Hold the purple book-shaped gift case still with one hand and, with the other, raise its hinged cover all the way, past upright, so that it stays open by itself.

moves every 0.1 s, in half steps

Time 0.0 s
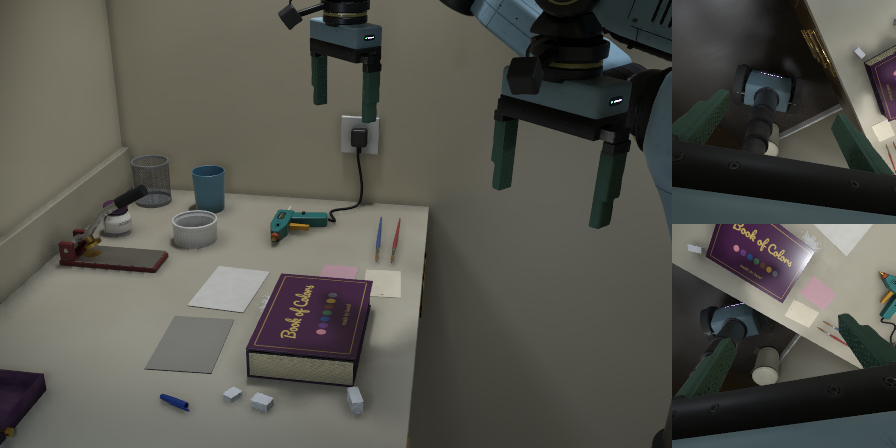C524 R504571521499600499440500580110e555529576 L554568425499600500440499580110e616533386

R500500500500500500460 L500500500500500500460
R501506498498506501460 L497508505499502502460
R505518494495518504460 L493520511498506507460
R508534491492532507460 L486538521496510514460
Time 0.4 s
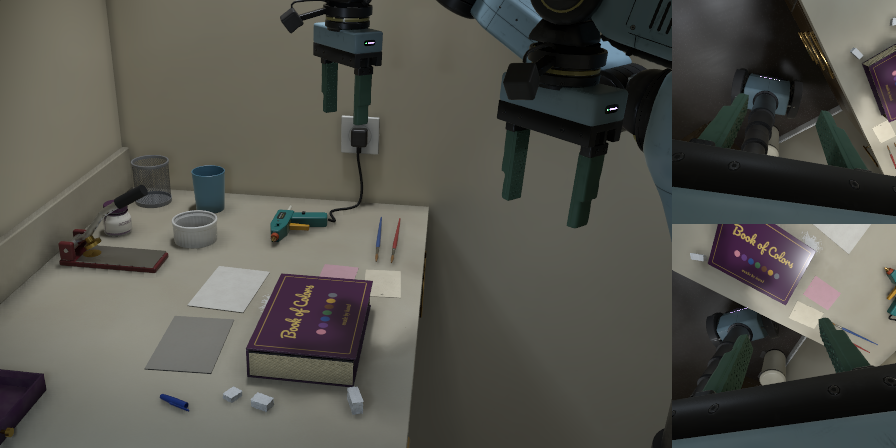C524 R505574521497600497447501585065e555530577 L553571426496600499442498582066e616533386

R509548487488548508468 L480554529496514520460
R510558484484558509500 L476566537495518525461
R512562484482562510500 L472570538494520527500
R514564483481564512500 L471570540492522528500
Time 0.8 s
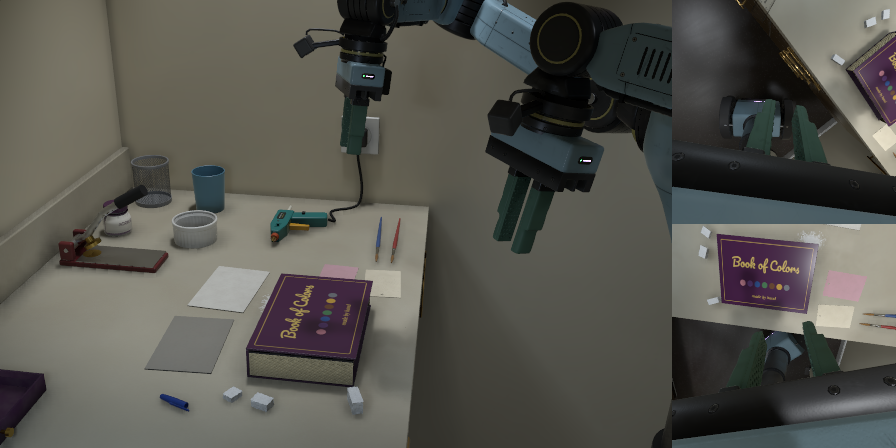C524 R507585518489599489481509598040e556541584 L549583433480598497453493588020e615539384

R514564483481566512500 L471572542494522527500
R512562484482566510500e522502518 L473570542494520529500
R512564484482566510500 L473570542494520529500
R508564485483566512500 L473570542494520527500
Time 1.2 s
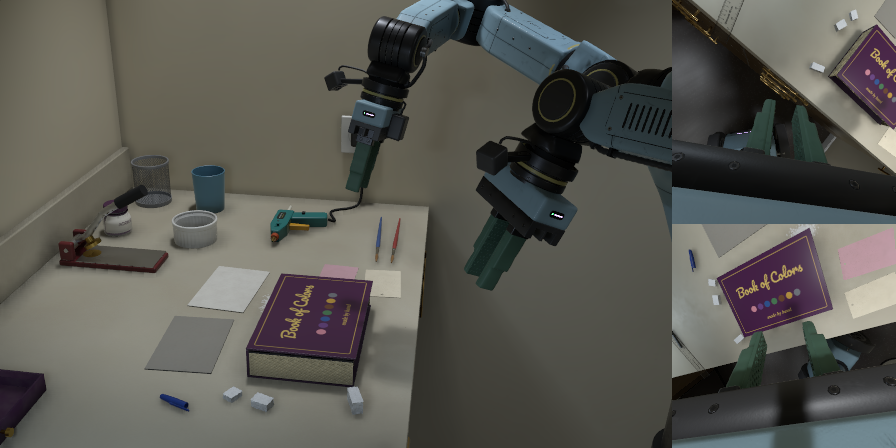C524 R510600513472595484533525591040e560544588 L542600443457590497471490595020e611546385

R502562487481566512500 L473570542494522527500
R491562486480566510500 L473570542492522528500
R480564483482564510500 L473570542494520527500
R478568482483566512500 L474570544494520529500
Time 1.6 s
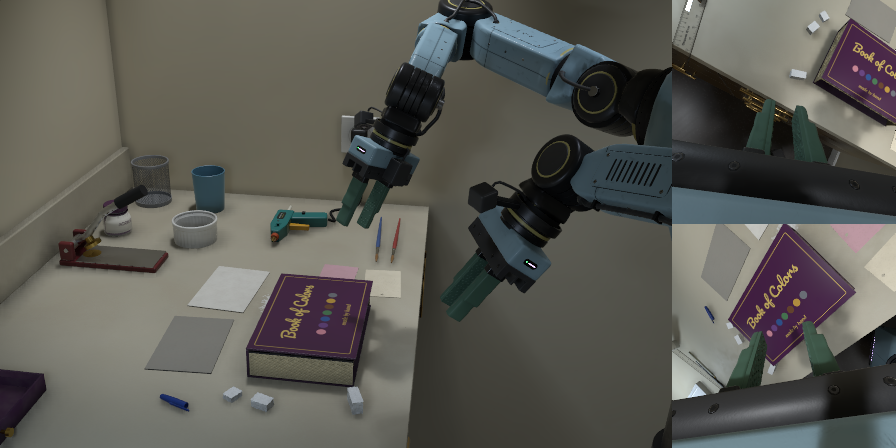C524 R507614510458590488568539562040e556551587 L536615452439580500488491599020e607554389

R480572481481566512500 L472568544494520529500
R497570482481566512500 L474566544492520528500
R519568486483566512500 L476566543492520528500
R538560493485560511500 L477562541494520527500
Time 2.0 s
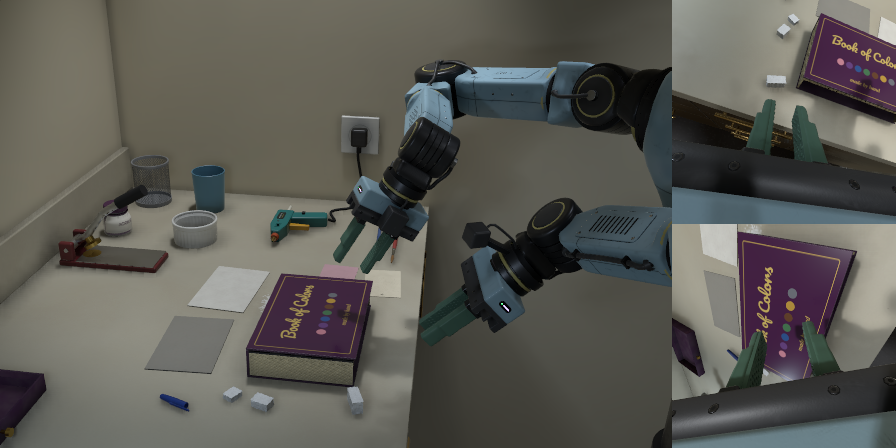C524 R508629507448586499584551517040e549578582 L530630462425566506505496600020e603566395

R547546498486554510500 L480554536494518523500
R545530503488542510500 L485542527495514518500
R537522503492530507500 L489530520498510513500
R520512502495516504500 L493516511
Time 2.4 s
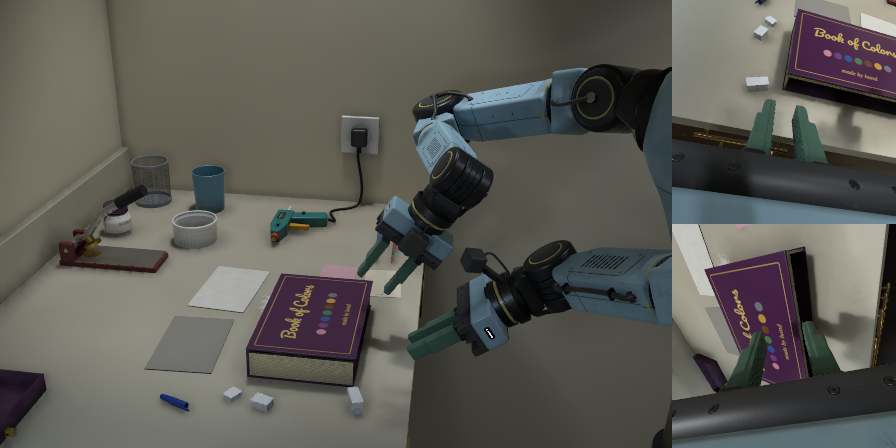C524 R517636507444583507582556489040e550591578 L527638467418557512514500599020e602577399

R508506500498506501500 L497506503499502502500
hold
hold
hold
L500500500e503512497
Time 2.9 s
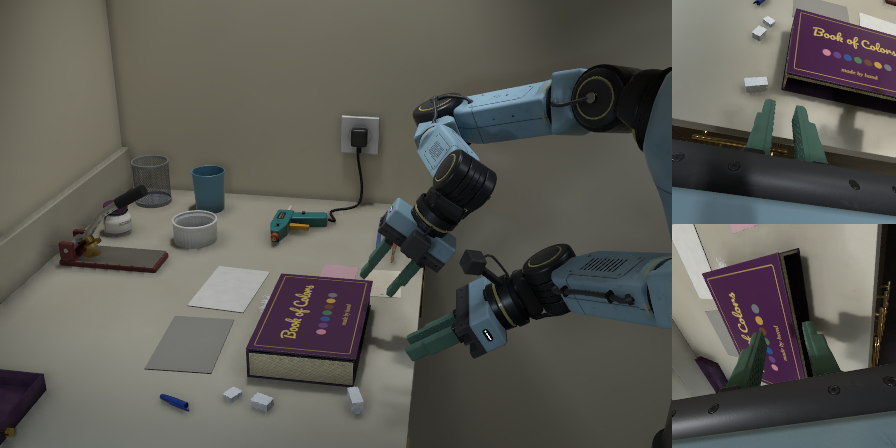C524 R517636507444583508582556488040e550592578 L527639467418556512515500599020e602578399

Le508526491
Le512538490
R498506501 L488508502
R492518500497500505500 L462526507502500501500
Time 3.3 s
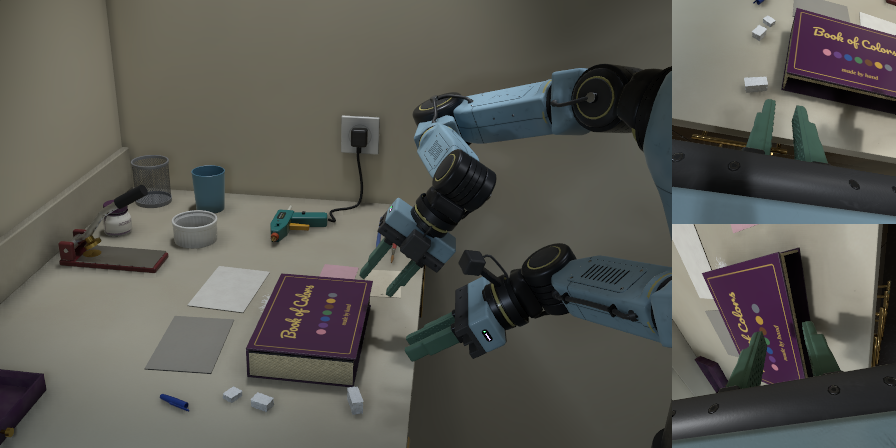C524 R517636507444583508582556488040e550592578 L526639467418556512515500599020e603583398

R486528502496500507500 L441542514e496542541
R482530503499500511500 L433550512e495546552
R484526501502500512500 L436548511
R485520500502500512500 L444540509
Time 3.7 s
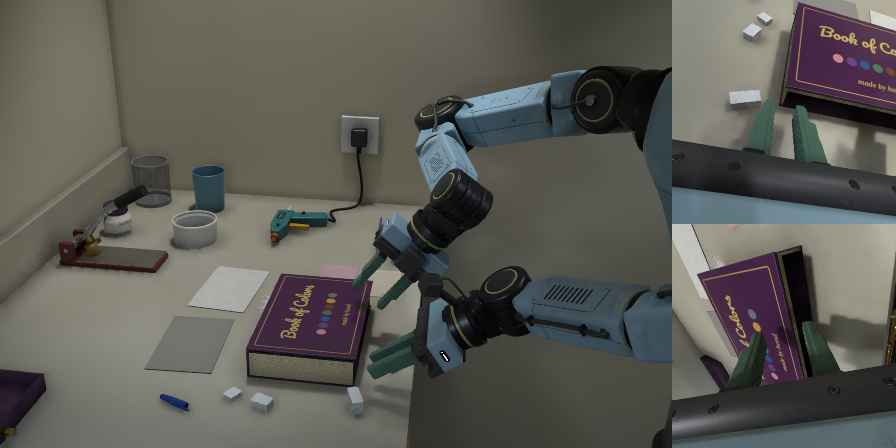C524 R514642507438578507577562487040e551595578 L513649470418556513515499599020e602592409

R488516502501500510500 L454530508
R490510503500500506500 L466518506
R494504500499500504500 L480508502e501514523
L492502500
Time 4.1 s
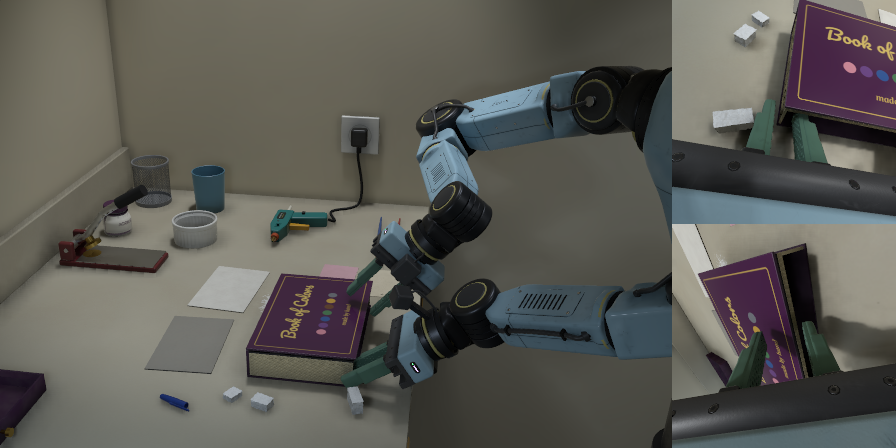C524 R511644508434575507574566487040e552596578 L505654471418556513515499599020e601595417

hold
hold
R499498502 L500502500500500500480
R494498502
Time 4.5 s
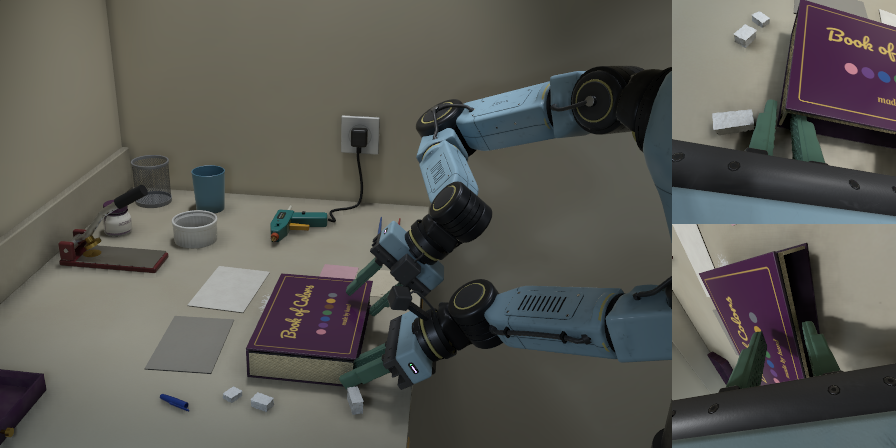C524 R511644508434575507574566487040e552596578 L505654471418556513515499599017e602595418

R492498500
R492496500
R494490502
R496482501
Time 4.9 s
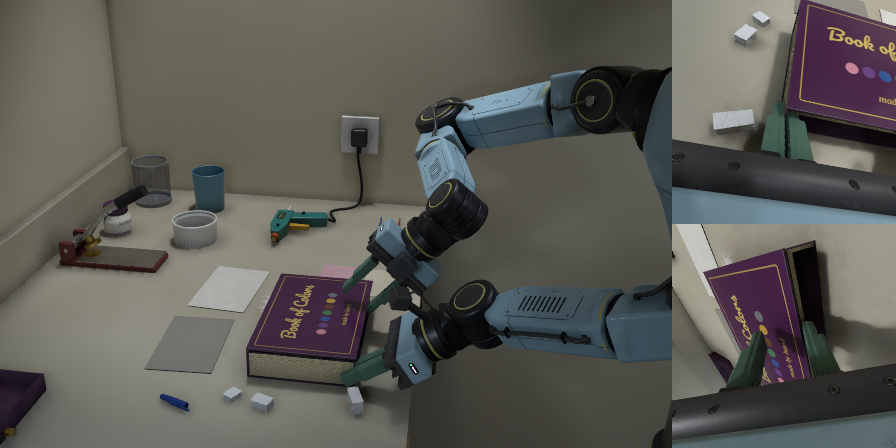C524 R510643508434575507574566487040e552595578 L505654471418556512515500599002e602595418

R496470501
R494458502
R487446504
R478436505501502498500
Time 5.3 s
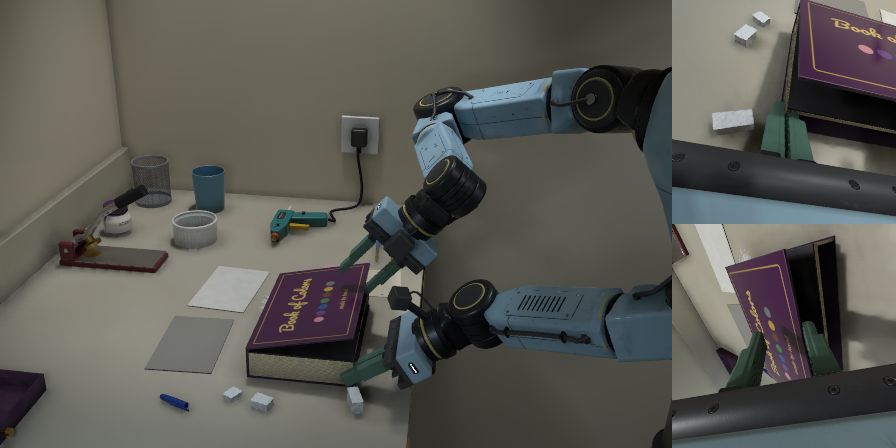C524 R508633509434575507574566487040e550590579 L505654471418556512514500599002e602595418

R462426507501502496500
R447424510499500496500
R431430513498500494500
R422438513498500494500
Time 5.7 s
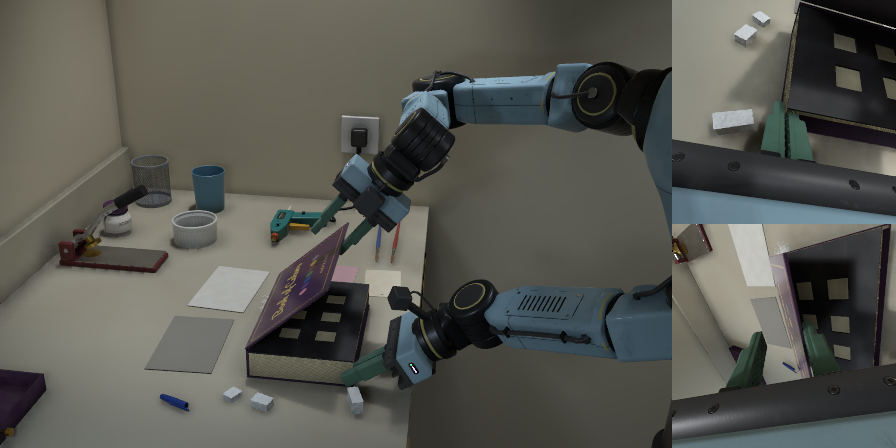C524 R496617511438578507577563487040e548582580 L505654471418556512514500599002e602595418

R412450512498500494500
R408464514498500494500
R408480514500500494500
R412492512501500496500
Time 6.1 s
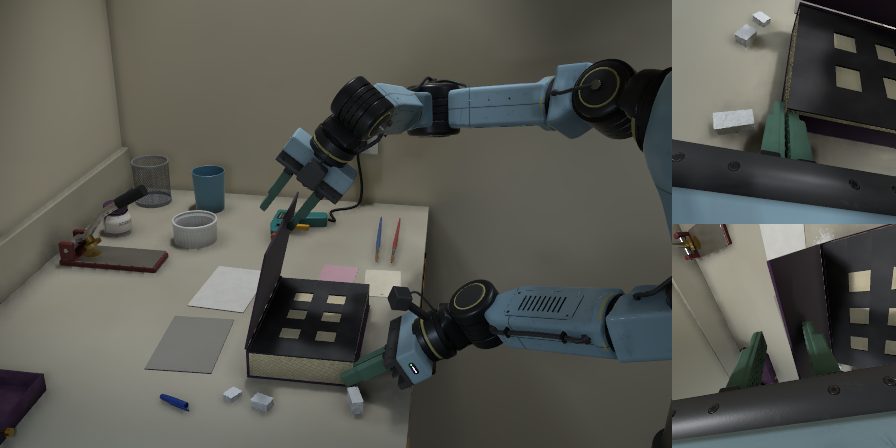C524 R476610514442581507580559486040e544585574 L505654471418556512514500599002e602595418

R420504512499500496500
R428512512499500498500
R440518510
R454518506500500500500
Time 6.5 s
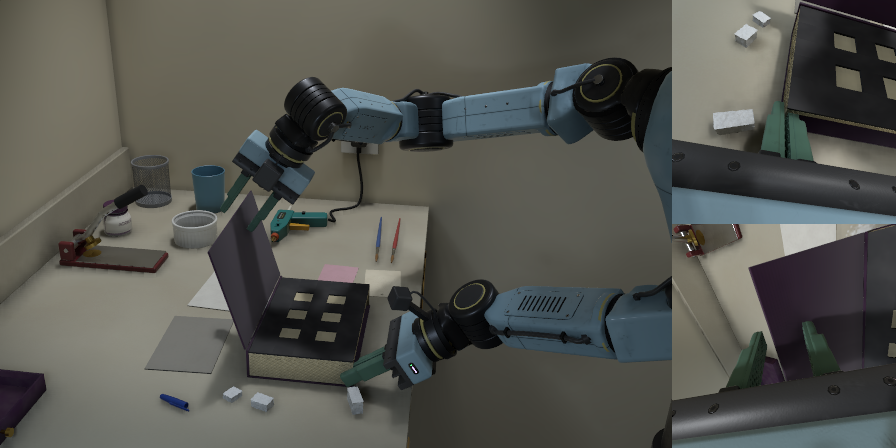C524 R462613516443582506581557486040e540589567 L505654471418556512514500599002e602595418

R470512503
R484508501
R492504500
hold
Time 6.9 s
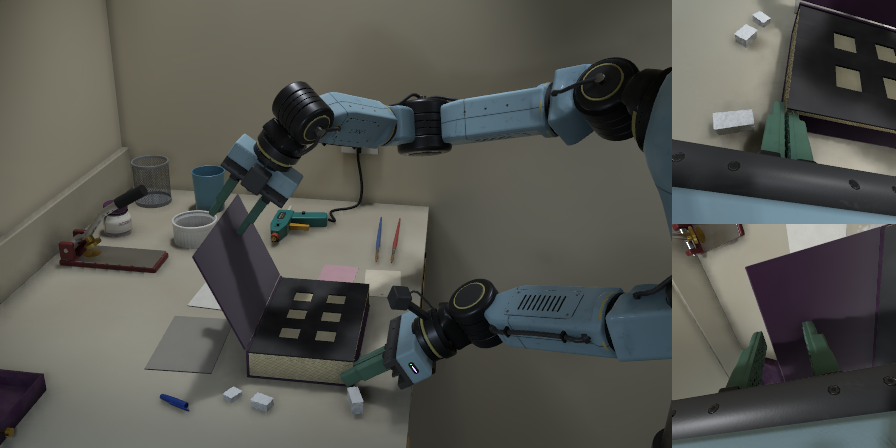C524 R458614516443582506581557486040e539590565 L505654471418556512514500599002e602595418

hold
R504492501500500500510 L500500500500502500520
R513480500500500500532
R524464497 L500500500
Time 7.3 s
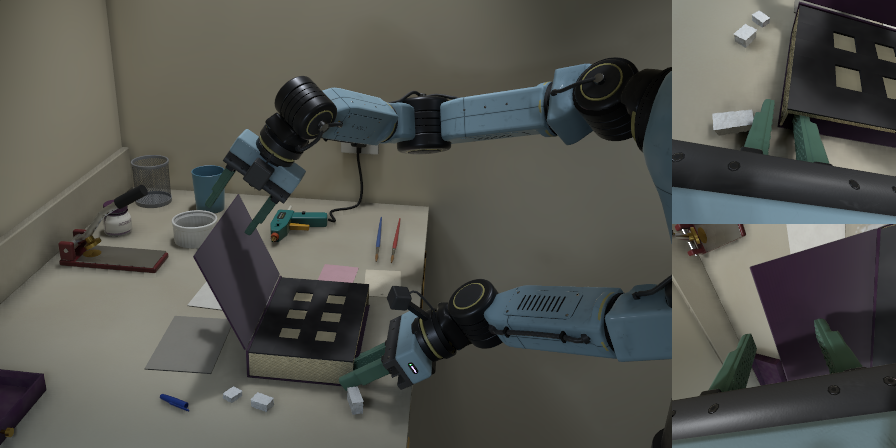C524 R460611516444582506581557486071e539589566 L505654471418556512515500599022e602595418

R532454496500500500536
R536448495
R538446495500500500524 L502500499
R538444495 L512498498
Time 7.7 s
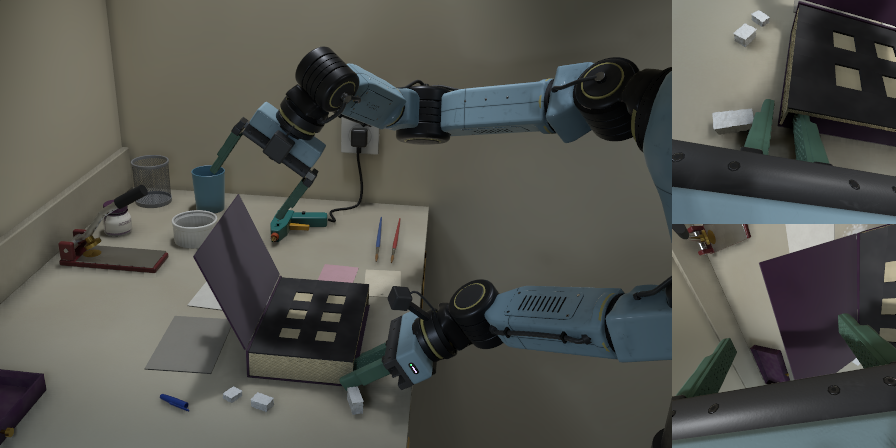C524 R467601515443582506581557486110e539586568 L505654471418556513515500599022e602595417

R536446495 L526494496500500500504
R532450496 L539478492499500498500
R529458498 L548458492499500496540
R524464497e497476503 L541432492498498488540
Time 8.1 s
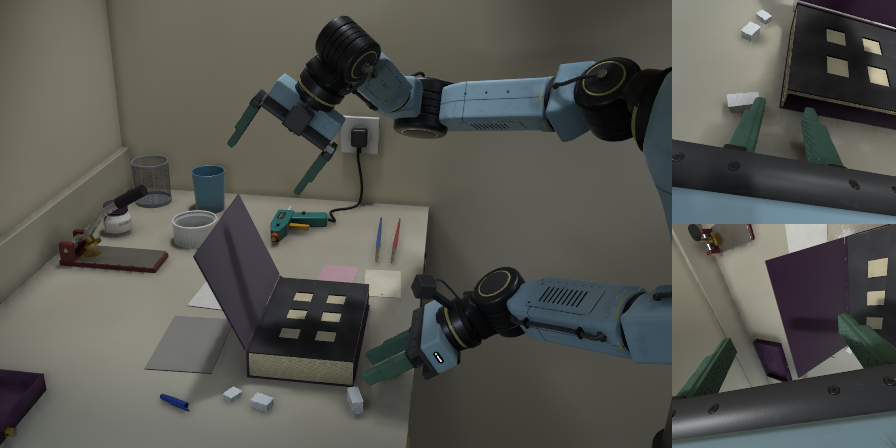C524 R475590515443582506581557486110e538582568 L514647470419558512515500599047e602592409

R520470498e497470505 L534416494498500480540
R515478500e499480504 L524418497496500480540
R510486499 L515430500497500484540
R506494498 L504460501499500490527
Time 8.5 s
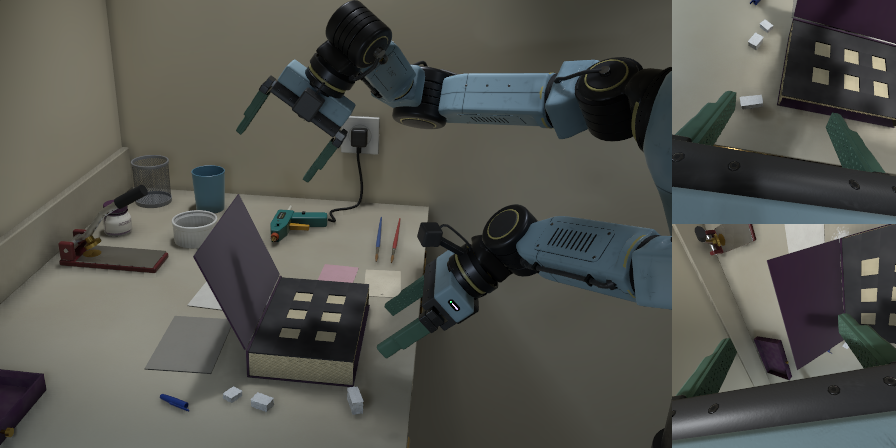C524 R478585514443582506581557486110e538578569 L519631469427568511515500599105e600577403

L500486500
hold
hold
hold
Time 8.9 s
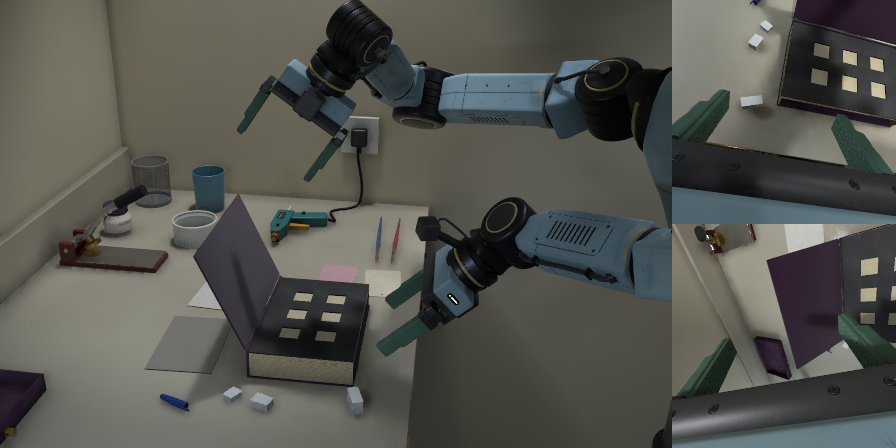C524 R478585514443582506581557486110e538578569 L519631469428568511515500599110e600575404

hold
hold
hold
hold
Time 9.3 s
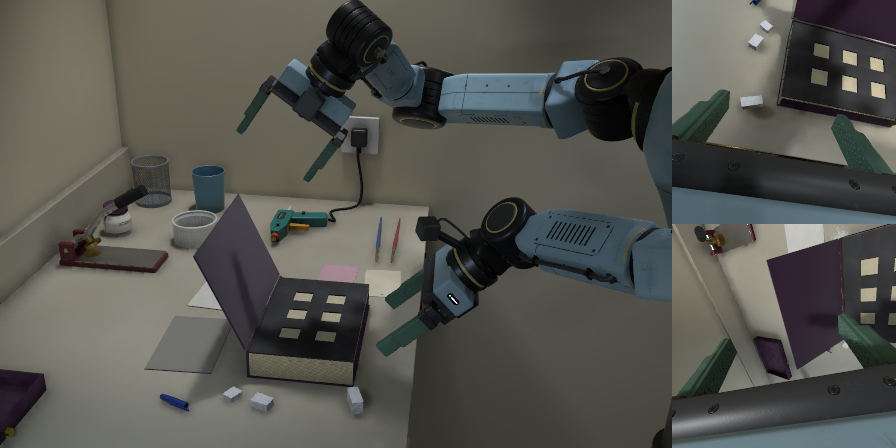C524 R478586514443582506581557486110e538578569 L519631469428568511515500599110e600575404

done
